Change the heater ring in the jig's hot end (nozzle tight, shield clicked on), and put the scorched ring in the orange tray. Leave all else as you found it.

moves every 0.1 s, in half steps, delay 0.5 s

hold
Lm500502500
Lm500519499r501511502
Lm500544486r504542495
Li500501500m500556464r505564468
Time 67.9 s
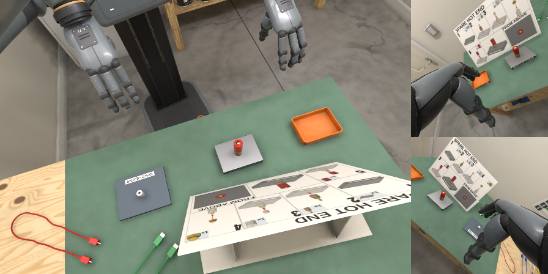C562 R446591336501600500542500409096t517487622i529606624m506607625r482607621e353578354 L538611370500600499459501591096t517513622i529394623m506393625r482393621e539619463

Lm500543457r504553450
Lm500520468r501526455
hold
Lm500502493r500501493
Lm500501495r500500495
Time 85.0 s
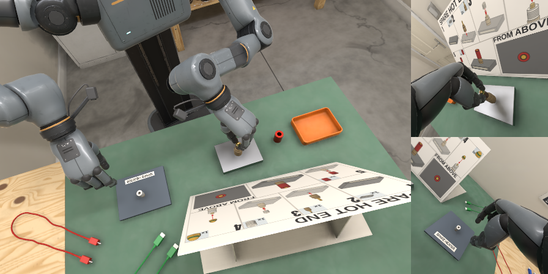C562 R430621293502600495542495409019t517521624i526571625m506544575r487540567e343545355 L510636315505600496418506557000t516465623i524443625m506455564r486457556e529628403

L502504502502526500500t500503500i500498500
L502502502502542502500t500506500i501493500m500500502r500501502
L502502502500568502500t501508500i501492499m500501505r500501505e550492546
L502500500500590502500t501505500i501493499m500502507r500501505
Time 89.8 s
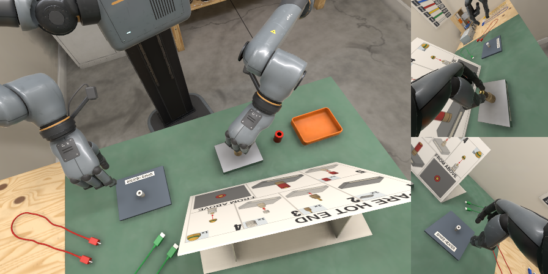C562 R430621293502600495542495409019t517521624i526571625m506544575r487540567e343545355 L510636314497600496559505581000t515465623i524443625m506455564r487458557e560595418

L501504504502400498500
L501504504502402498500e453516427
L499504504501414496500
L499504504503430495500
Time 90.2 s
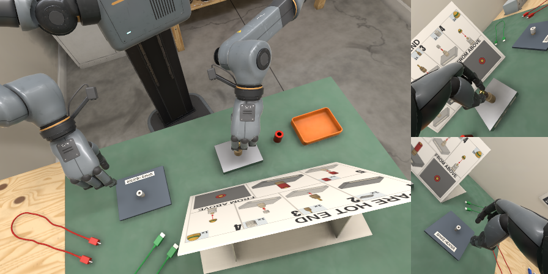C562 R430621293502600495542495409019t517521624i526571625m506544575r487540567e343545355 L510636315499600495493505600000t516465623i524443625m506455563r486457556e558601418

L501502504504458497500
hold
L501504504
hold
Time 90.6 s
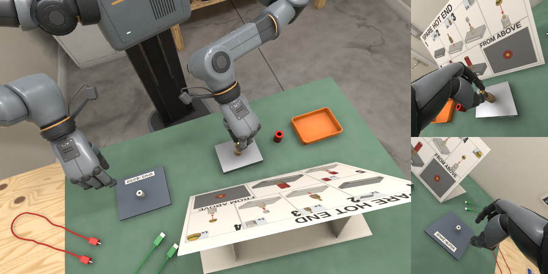C562 R430621293502600495542495409019t517521624i526571625m506544575r487540567e343545355 L510636315503600495431506572000t516465623i524443625m506455563r486457556e549606405

L500500502500500500500
hold
hold
hold
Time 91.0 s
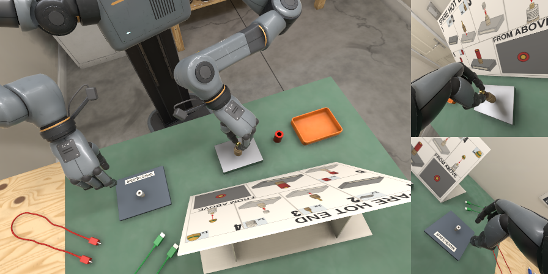C562 R430621293502600495542495409019t517521624i526571625m506544575r487540567e343545355 L510636315504600496418506558000t516465623i524443625m506455563r486457556e545607401

L500500500500500500500
hold
L500500502
Lt505489496i499514494
hold
Lt502494498i499507497
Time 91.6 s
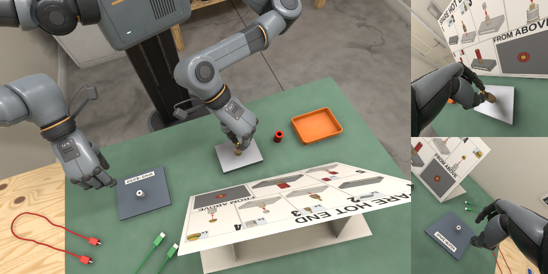C562 R430621293502600495542495409019t517521624i526571625m506544575r487540567e343545355 L510636315504600495418506557000t516465623i524443625m506455563r486457556e545608401

L500502502502502500500t499500500i500499500
L501504504504506499500t499501500
L503504504502508500500i500499500
L502502502500518500500t500502500i500499500
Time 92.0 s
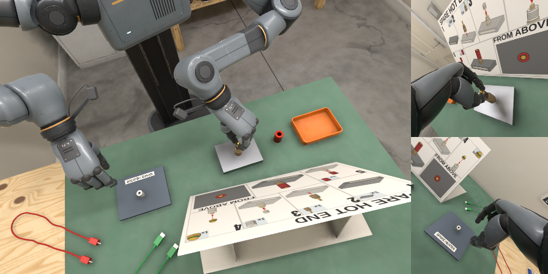C562 R430621293502600495542495409019t517521624i526571625m506544575r487540567e343545355 L510636315504600495418506557000t516465623i524443625m506455563r486457556e545608401

L502502500500532500500t500503500i500498500
L502502500500554500500t501507501i501493500m500501504r500501504
L502500500500580502500i501492500m500500506r500502506
L504498499500596502500i501495500m500499507r500502508e552466570
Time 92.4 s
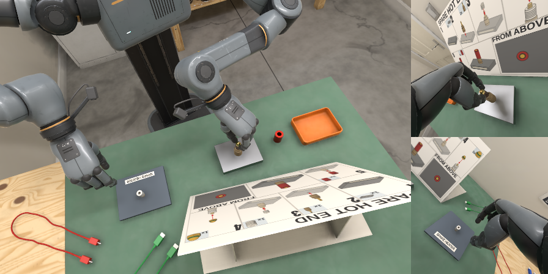C562 R430621293502600495542495409019t517521624i526571625m506544575r487540567e343545355 L510637316504600496421506560002t516466623i525440625m506455563r486457556e546607401

L504498497500602502500i500499500m500500506
L502498498498602502500m500500505r500500504
L501498496498600502500m500501504
L501496496498596502500
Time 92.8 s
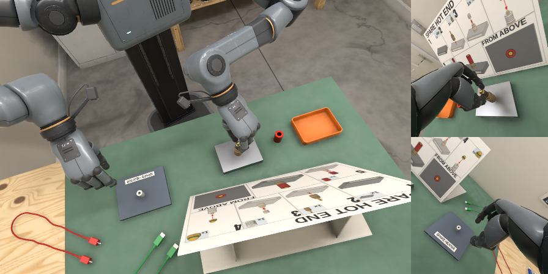C562 R430621293502600495542495409019t517521624i526571625m506544575r487540567e343545355 L510637315503600496451505587010t516472623i525435625m506456566r487459560e553605410

L501494496499594504500r500500501
L501496496501594504500
L497496494500598502500
L495496495498602502500
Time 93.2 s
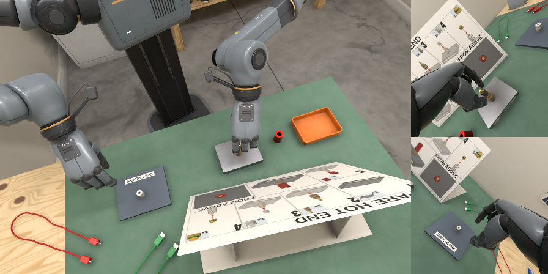C562 R430621293502600495542495409019t517521624i526571625m506544575r487540567e343545355 L510637315500600496524504597012t517474624i525434625m506456573r487460566e560596420

L493498497501604504500
L496498499500602502500
L496498499500602502500
L494496501502598500500
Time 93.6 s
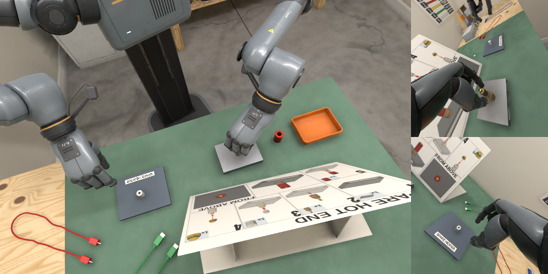C562 R430621293502600495542495409019t517521624i526571625m506544575r487540567e343545355 L511637314497600497581504559012t517474624i525434625m506456574r487460567e559592413

L494496501502586500500
L496496501502564500500
L498498502502534500500
hold
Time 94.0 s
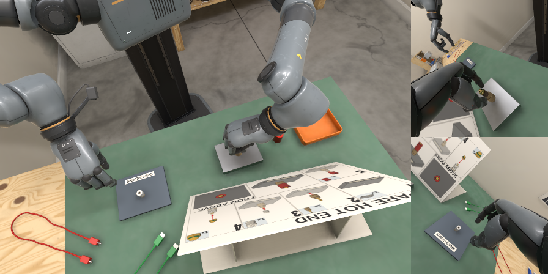C562 R430621293502600495542495409019t517521624i526571625m506544575r487540567e343545355 L510637314494600500599506487012t517474624i525434625m506456574r487460567e546592394

hold
hold
L498500500500498498500t500496500i499504500
L498502500500496498500t500494500
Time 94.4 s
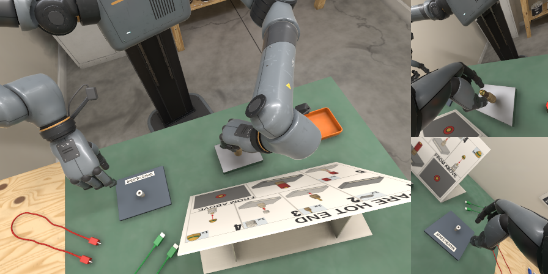C562 R429621293502600495542495409019t517521624i526571625m506544575r487540567e343545355 L509636314495600503582506443012t517474624i525434625m506456574r487460567e534589383

L500502500500496500500i499505500
L500500500500496500500t500495500i499505500
L500500500500496500500t500495500i499505500e504494501
L500500500500496500500t500499500i500502500
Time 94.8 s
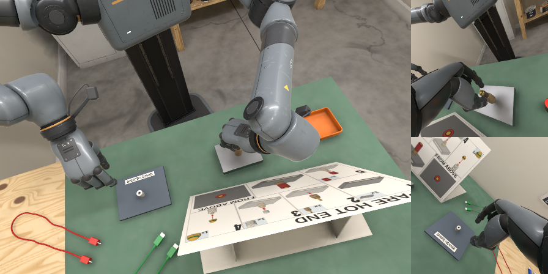C562 R430621293502600495542495409019t517521624i526571625m506544575r487540567e343545355 L509636314495600503582506443011t517473624i525434625m506456574r487460567e534589383

L500498500500496500500t501495498i500504498r500500499
L500500500500494500500t501490496i499509496m500500497r500500497
L500500500500488500500t502485495i499512495
L500500502500482500500t502487496m500500497r500500497
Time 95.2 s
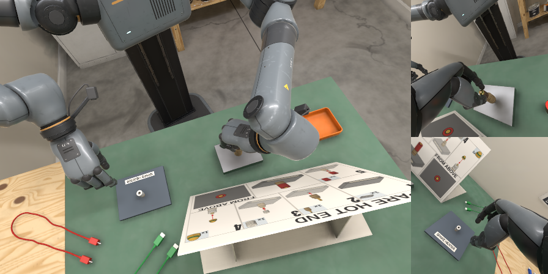C562 R430621293502600495542495409019t517521624i526571625m506544575r487540567e343545355 L509637314495600503584505446003t516467624i525440625m506456574r487460567e535588383

L500500502500466500500i499511496m500500497r500500497
L500500500500446500500t503487496m500500497
L502500500500426500500m500500497r500500497e564512566
L504502501498412500500t504487496m500500497r500500497
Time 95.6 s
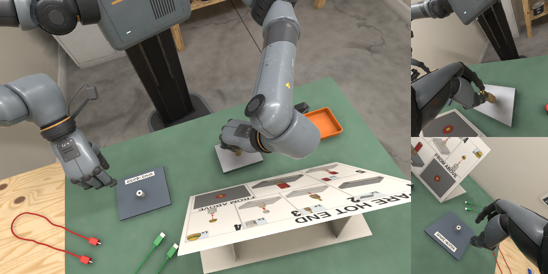C562 R430621293502600495542495409019t517521624i526571625m506544575r487540567e343545355 L509637314495600503587505450000t516466623i524442624m506456572r487459564e536589384

L504500501498404500500
L502500502500404500500m500500497r500499497
L502500502500404500500
L504500501500404500500
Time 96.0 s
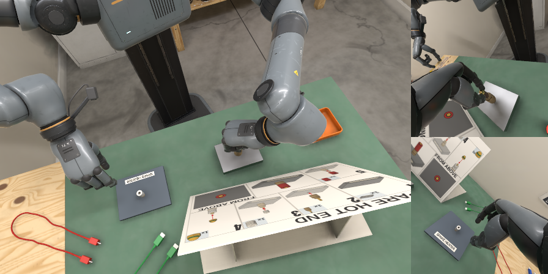C562 R430621293502600495542495409019t517521624i526571625m506544575r487540567e343545355 L509637314495600501599505486000t515465623i524443624m506456569r487459561e546591394

L502502502498408500500m500499498r500499499e524500557
L502502502498412498500e509528539
L503502504500410498500
L500502502500406498500
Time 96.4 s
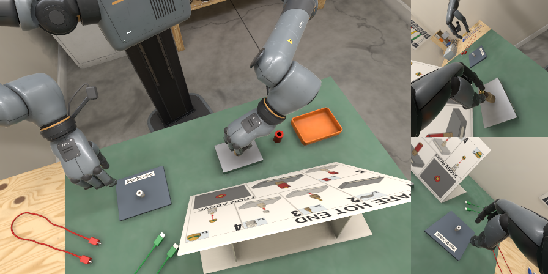C562 R430621293502600495542495409019t517521624i526571625m506544575r487540567e343545355 L510636314496600498583504555000t515465623i524442624m506456566r487459558e558592412

L500502502500402498500
L500502502500402498500
L500502502499402496500
L500502502501402496500t504489497i499512495r500499500e453520429
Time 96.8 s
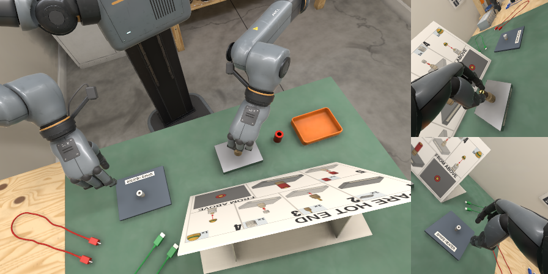C562 R430621293502600495542495409019t517521624i526571625m506544575r487540567e343545355 L510636315498600496530505595000t515464623i524442624m506455564r486458557e561595420

L500502502501412496500
L500502502501428496500e453512441
L501502504502454498500
hold
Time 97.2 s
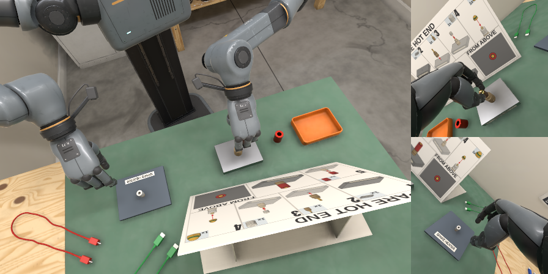C562 R430621293502600495542495409019t517521624i526571625m506544575r487540567e343545355 L510636315501600495459505591000t515464623i525442624m506455564r486458557e555604412

L502502502502496498500
hold
hold
L500502502502502500500t502494498i499507498
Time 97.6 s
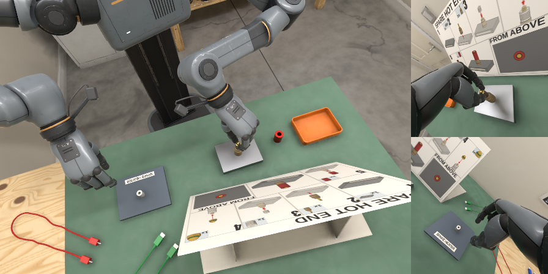C562 R430621293502600495542495409019t517521624i526571625m506544575r487540567e343545355 L510636315504600496419505559000t516464623i525442624m506455564r486457557e546606401

L500502502502504500500t500499500i500501500
L502502502502508500500t500501500i500499500
L502502502500512500500t500502500i500499500
L502502502500524500500t500502500i500498500
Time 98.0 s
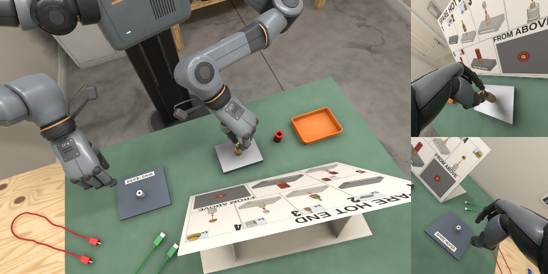C562 R430621293502600495542495409019t517521624i526571625m506544575r487540567e343545355 L510636315504600496418506557000t516464623i524442624m506455564r486457557e546606400

L502502500500542500500t500503500i500498500
L502500500500568500500t501507500i501494500m500501504r500501503e543478552
L504500499500590500500t501507500i501493500m500501507r500501505
L504498499500600502500t501505500i501495500m500502507r500501505
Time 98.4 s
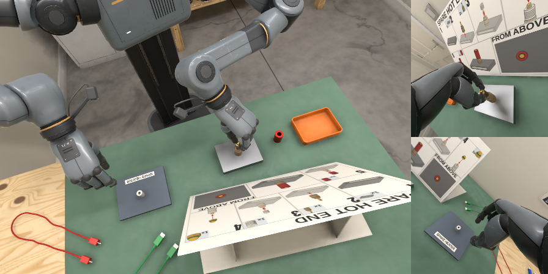C562 R430621293502600495542495409019t517521624i526571625m506544575r487540567e343545355 L510636316504600496422505562002t516466623i525440625m506455564r486457557e547606402

L502498498498602502500i500499500m500500506r500501505
L501496496498602502500m500500505r500501505
L503496495498598502500r500501504
L501494494499594504500r500501503
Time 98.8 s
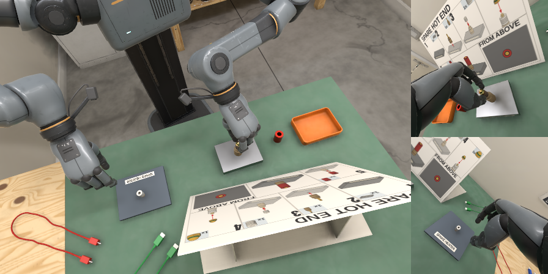C562 R430621293502600495542495409019t517521624i526571625m506544575r487540567e343545355 L510637315503600496459505591010t516472623i525435625m506456567r487458559e555602412

L501496494500590502500
L499496494500592502500
L497496496499594504500
L495496497499598504500
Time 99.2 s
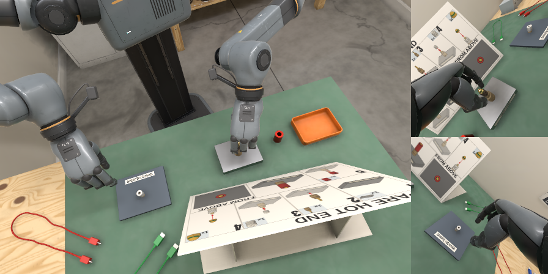C562 R430621293502600495542495409019t517521624i526571625m506544575r487540567e343545355 L510637315500600496532504595012t517474623i525434625m506456574r487459565e561594420

L496498499500602502500
L494498499500604502500
L494496499500604500500
L494496499502596500500
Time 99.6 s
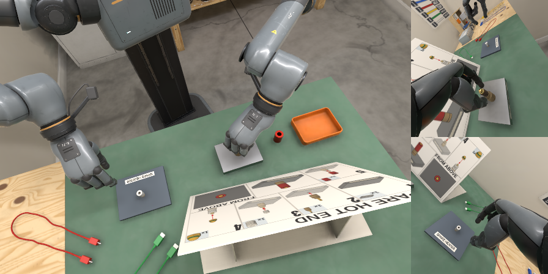C562 R430621293502600495542495409019t517521624i526571625m506544575r487540567e343545355 L510637314496600497584505554012t517474623i525434625m506456575r487460567e558591412

L494496501502580500500e427472427
L496496503502554500500
L500496502502526498500
hold
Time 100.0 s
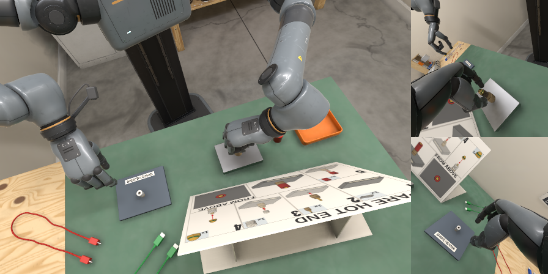C562 R430621293502600495542495409019t517521624i526571625m506544575r487540567e343545355 L510637314494600500596505472012t517474623i525434625m506456575r487460567e545591393

hold
L500500500500500500500
hold
hold
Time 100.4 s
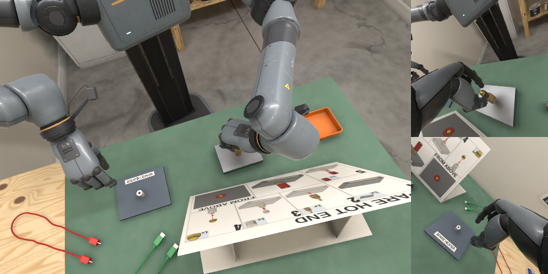C562 R430621293502600495542495409019t517521624i526571625m506544575r487540567e343545355 L509636314495600503582506443012t517474623i525434625m506456575r487460567e534587383

L500500498500498500500t500496500i500503500
L500502498500496500500
L500500498500496500500i500504500
L500500500500496500500t500497500i500504500
L500500500500496500500t500497500i500504500
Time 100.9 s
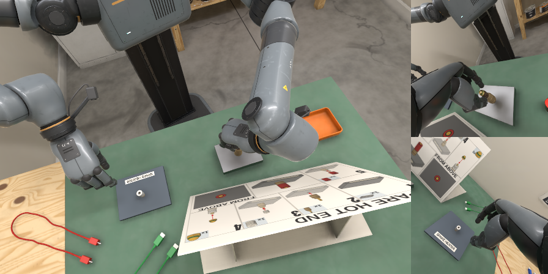C562 R430621293502600495542495409019t517521624i526571625m506544575r487540567e343545355 L509636314495600503582506442012t517474623i525434625m506456575r487460567e534587382

L500500502500496500500i500504500
L500500500500494500500t500497500i500504500
L502500500500492500500t500497500i500504500
L502500500500490500500t500501500i500501500
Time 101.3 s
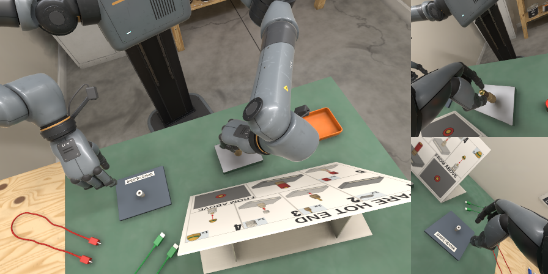C562 R430621293502600495542495409019t517521624i526571625m506544575r487540567e343545355 L509637314495600503583506445006t517470623i525438625m506456575r487460567e534587383

L500500500500484500500t501496499i500506498m500500499r500500499
L500502500500466500500t501490497i499511495m500500497r500500497
L502502502500446500500t501489496i499512495
L504500501498426500500t501489497m500500497r500500497e568510568
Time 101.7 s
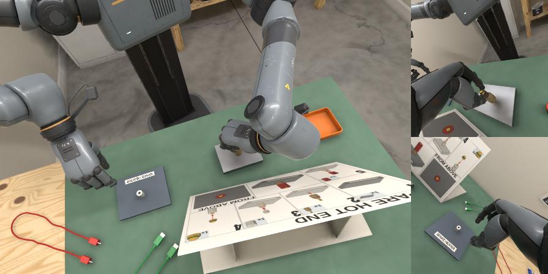C562 R430621293502600495542495409019t517521624i526571625m506544575r487540567e343545355 L509637314495600503586506449002t517467623i525441625m506456575r487460567e536588383

L504500501498412500500t503488496i499511495m500500497r500500497
L504500501500404500500m500500497r500500497
L504500501500402500500m500500497r500500497
L504500501500404500500t504490497i499512496m500500497r500500497
